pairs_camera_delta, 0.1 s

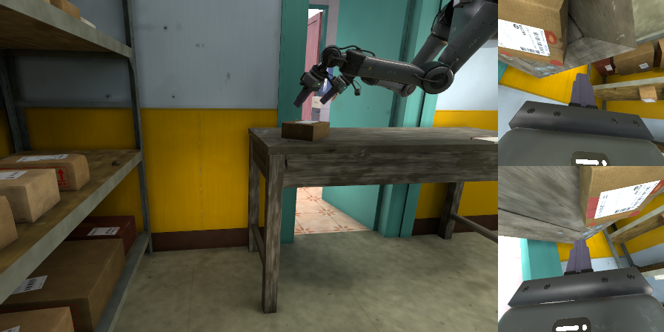R 359 -314 1320, -66 65 38, -45 7 -89, 0. L 197 -252 1100, -47 69 55, -58 22 -78, 0. Base. Camera 827, 2 -96 -26

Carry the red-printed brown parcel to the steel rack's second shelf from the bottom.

R: position x=+0 y=+19 z=+5 grip=+1 | L: position x=+0 y=+19 z=+5 grip=+1 | base forward=+0 left=+0 turn_left=+0.0
